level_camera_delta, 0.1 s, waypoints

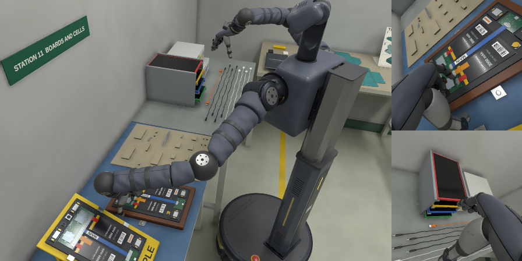R 154 579 1401, 0 100 0, -67 0 74, 96, tips 15 -12 123, 21 106 124, 4 106 125, -13 107 122, -28 104 102. L -217 913 703, -3 99 -14, -23 -14 -96, 49, tips 16 -7 120, 14 -100 121, 6 -43 74, -10 -40 66, -21 -39 60. Base. Camera 957, 3 61 79, 100 -5 0

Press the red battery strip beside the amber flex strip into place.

R501500500500500500500 L506489507499501499494t500500500i501512499m500500500r500500499l499500500 B500500501
